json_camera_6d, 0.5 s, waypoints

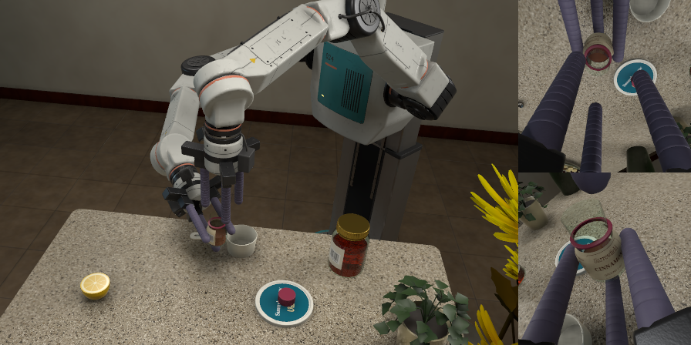R -85 133 1007, 46 71 -53, -66 -12 -74, 48. L -69 65 956, -4 83 55, 76 -34 56, 59. Camera 791, 5 -83 -56
{"right": {"position": [-0.085, 0.133, 1.007], "rotation": [0.591, -0.692, -0.414, -0.659, -0.119, -0.742], "gripper": 0.048}, "left": {"position": [-0.069, 0.065, 0.956], "rotation": [-0.652, -0.442, 0.616, 0.757, -0.337, 0.560], "gripper": 0.059}}

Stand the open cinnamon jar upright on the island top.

{"right": {"position": [-0.085, 0.133, 1.007], "rotation": [0.592, -0.692, -0.413, -0.659, -0.121, -0.742], "gripper": 0.032}, "left": {"position": [-0.082, 0.087, 0.977], "rotation": [-0.652, -0.446, 0.613, 0.757, -0.334, 0.562], "gripper": 0.059}}
